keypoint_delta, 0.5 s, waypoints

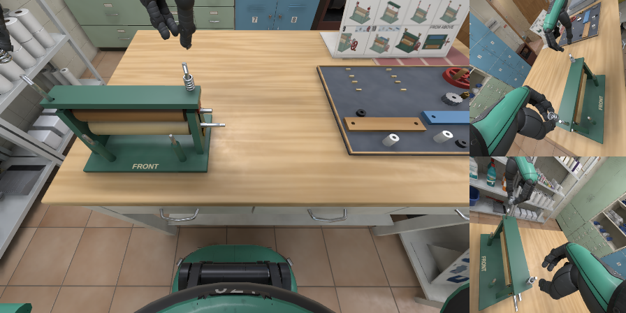R -84 126 280, -5 100 3, -71 -5 70, 22, tips 15 28 124, 24 65 125, 7 65 125, -10 40 66, -22 39 60. L -334 124 252, 0 100 0, -72 0 -70, 6, tips 15 -34 124, 23 -59 126, 6 -50 123, -10 -43 56, -22 -42 51. Base. Head 0 46. Camera 379, 0 86 50, 100 0 0

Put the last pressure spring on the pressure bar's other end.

R500500500497500503503500497t500500500i500500500m500500500r500500500l500500500 L492526507512499495504500486t503488496i498512495m500501500r500500500l500500500
